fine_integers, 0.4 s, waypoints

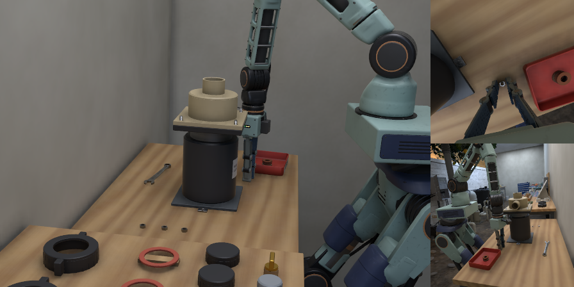R 340 -202 21, 0 0 -100, -37 -93 0, 22. Camera 507 1360 571, -4 -96 -28, -100 3 4
33951,-20176,2119,-30828,5924,18,2219

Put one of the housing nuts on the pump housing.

34006,-20236,1943,-30826,5760,-13,1
